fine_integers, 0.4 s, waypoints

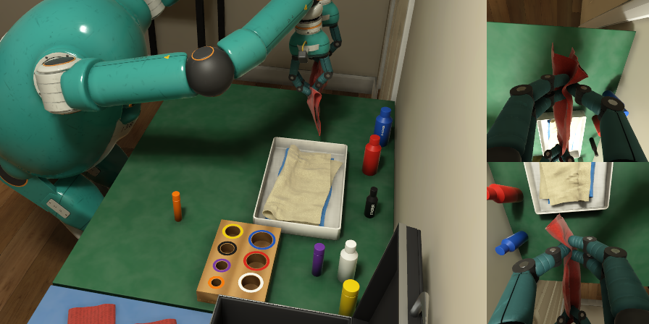R 595 3 161, 13 0 -99, -99 2 -13, 0, tips 0 -5 144, 12 8 144, -12 10 145. L 602 169 160, 11 0 -99, 99 -1 11, 0, tips 0 6 144, 12 -6 143, -12 -6 143. Base. Camera 677 -1164 847, -16 77 -62, 98 21 0
59489,286,16131,-21361,21763,-1402,0,0,-538,14359,1151,840,14415,-1151,957,14461,60153,16857,16014,21744,21512,1216,0,0,640,14373,1152,-591,14291,-1151,-634,14323,0,0,0

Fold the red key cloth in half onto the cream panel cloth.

59945,-5471,17030,-20973,21233,-2313,0,0,993,13546,1152,-260,13882,-1152,-288,13882,60536,11209,16960,21143,21067,2136,8,0,-169,14003,1152,225,13861,-1151,241,13862,-5,-4,0
